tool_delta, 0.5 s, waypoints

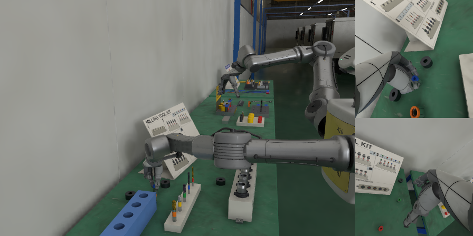R 260 297 1610, 1 100 0, -59 1 80, 104, tips 9 -10 133, 25 112 135, 7 113 135, -11 113 131. L -102 586 1164, 1 100 0, 33 0 -94, 13, tips 16 -37 133, 25 -66 135, 7 -68 135, -11 -44 69. Base. Camera 627, -1 25 97, 100 2 0

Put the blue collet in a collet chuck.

R500500500 L544490452500500500487t500490497i499505499m500506498r500499494
